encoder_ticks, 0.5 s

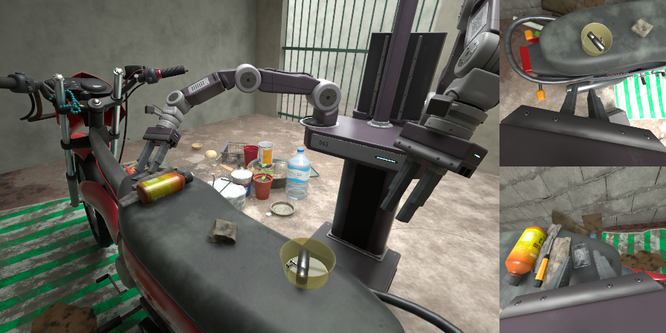R joints 43 71 45 60 53 -88, 636 -475 16, 74 26 -63, 24 -96 -11, 46. L joints 9 24 95 20 45 -50, 525 194 118, 33 -19 -92, -49 -87 0, 22. Torso joints 512. Camera 984 239 384, -69 -58 -44, -65 76 1
2535,2861,2562,2733,2647,1047,46,2145,2316,3134,2271,2557,1477,22,512

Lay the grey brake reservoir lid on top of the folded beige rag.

2528,2875,2536,2732,2646,1059,6,2145,2316,3133,2271,2557,1477,22,512
